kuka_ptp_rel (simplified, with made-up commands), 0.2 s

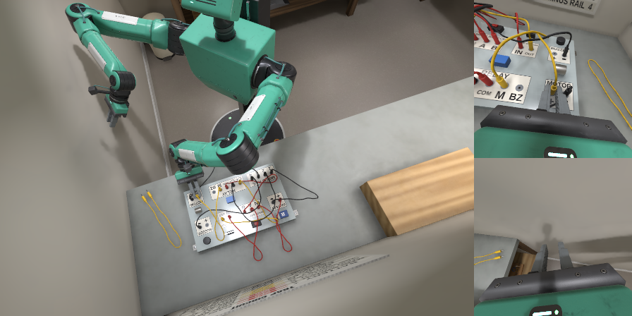R joints 123 59 -114 135 -120 87 98, 534 -304 212, 65 -27 -71, -39 -92 0, 22. L joints 109 11 -130 109 -114 95 149, 585 150 55, 52 62 -59, 76 -65 0, 11. Torso joints 553. Base. Camera 650 506 1033, -28 -28 -92, -54 84 -10

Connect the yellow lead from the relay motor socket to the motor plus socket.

R: PTP_REL {A1 0.07, A2 0.07, A3 0.03, A4 0.08, A5 0.04, A6 0.04, A7 -0.02}
L: PTP_REL {A1 0.56, A2 0.04, A3 0.45, A4 0.34, A5 0.54, A6 0.49, A7 -0.12}
L: GRIP(0.1)
